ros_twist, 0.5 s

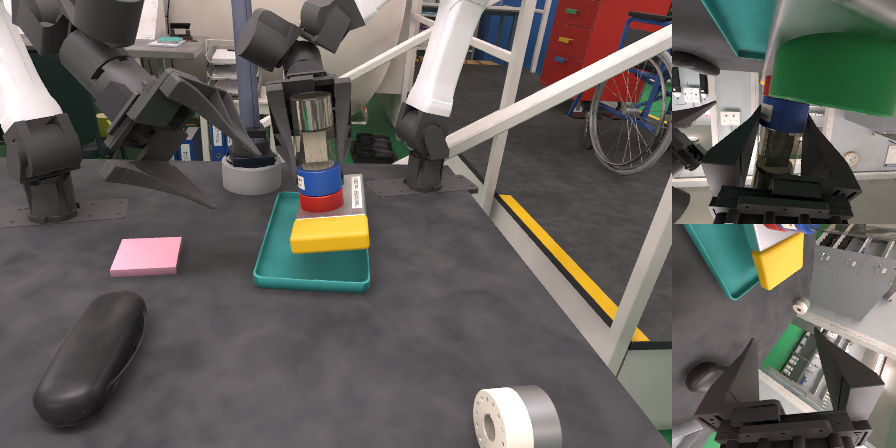R 294 -65 139, 63 57 -53, 8 63 77, 75. L 224 56 107, 91 -11 -39, 18 97 13, 55. Camera 803 -111 348, -84 28 -46, 29 96 5

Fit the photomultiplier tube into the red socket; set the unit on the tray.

right_twist: {linear: {x: 0.000, y: 0.000, z: 0.000}, angular: {x: 0.00, y: 0.00, z: 0.00}}
right_gripper: {position: 0.075}
left_twist: {linear: {x: -0.009, y: -0.020, z: -0.061}, angular: {x: -0.03, y: -0.01, z: -0.09}}
left_gripper: {position: 0.045}
